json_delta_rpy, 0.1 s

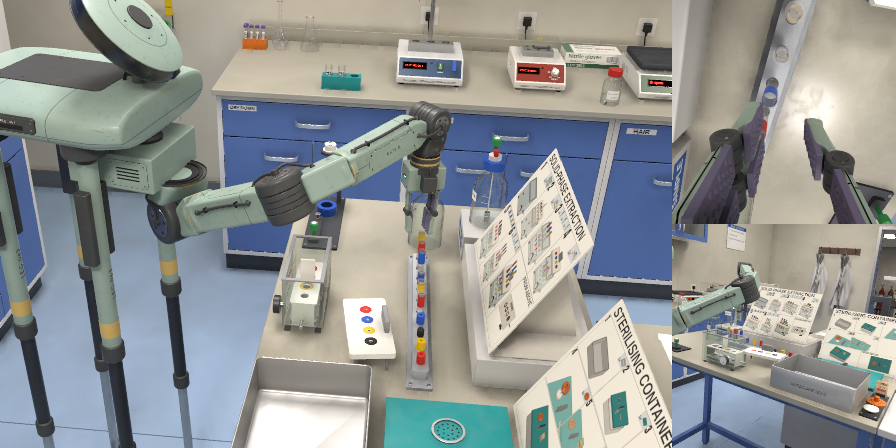R 737 153 176, -1 -1 -100, -87 -50 1, 31. Base. Camera 992 -1361 1026, -25 84 -49, 95 30 3

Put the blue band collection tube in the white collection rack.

{"arm": {"position": {"x": 1.6, "y": 1.6, "z": -7.4}, "rotation": {"roll": 0.0, "pitch": -0.2, "yaw": -0.4}}}
